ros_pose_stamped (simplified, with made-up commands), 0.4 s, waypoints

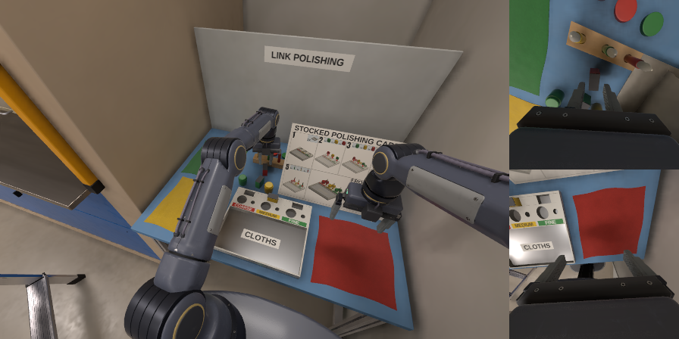R 400 -141 223, 1 0 -100, 0 -100 0, 110. L 683 191 77, -1 -1 -100, 28 -96 0, 34. Base. Camera 50 26 718, 65 22 -73, 32 -95 0
right_pose: {position: {x: 0.3998, y: -0.1408, z: 0.2225}, orientation: {x: -1.000, y: 0.000, z: -0.003, w: 0.002}}
right_gripper: {position: 0.1100}
left_pose: {position: {x: 0.6835, y: 0.1914, z: 0.0766}, orientation: {x: 0.990, y: 0.142, z: -0.003, w: 0.002}}
left_gripper: {position: 0.0344}
base: {forward: 0.0000, left: 0.0000, turn_left: 0.000}

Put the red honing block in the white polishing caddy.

right_pose: {position: {x: 0.3995, y: -0.1410, z: 0.2226}, orientation: {x: -1.000, y: 0.000, z: -0.002, w: 0.002}}
left_pose: {position: {x: 0.6842, y: 0.1914, z: 0.0378}, orientation: {x: 0.990, y: 0.142, z: 0.001, w: -0.002}}
